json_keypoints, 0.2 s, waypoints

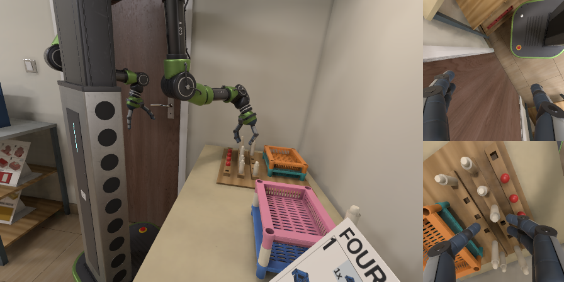R 456 -336 145, 0 0 -100, -16 99 0, 44, tips 0 -31 145, 12 30 147, -12 30 147. L 208 207 164, 29 -3 -96, -95 9 -29, 126, tips 0 75 145, 12 -74 147, -12 -74 147. Base. Camera -393 -796 437, 75 59 -31, 64 -76 8
{"right": {"points": [456.2, -336.1, 264.7, 461.0, -367.6, 144.7, 450.9, -304.5, 144.7], "thumb": [0.0, -31.2, 145.3], "index": [11.5, 29.5, 146.7], "middle": [-11.5, 30.1, 146.7]}, "left": {"points": [172.7, 211.1, 278.8, 138.0, 214.2, 142.7, 277.1, 200.7, 185.3], "thumb": [0.0, 75.2, 145.4], "index": [11.5, -74.1, 146.5], "middle": [-11.5, -74.1, 146.5]}, "base": [0.0, 0.0, 0.000]}

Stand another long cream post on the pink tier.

{"right": {"points": [455.9, -336.0, 251.2, 460.0, -363.8, 131.2, 451.2, -308.2, 131.2], "thumb": [0.0, -26.7, 145.3], "index": [11.5, 25.5, 146.8], "middle": [-11.5, 25.6, 146.7]}}
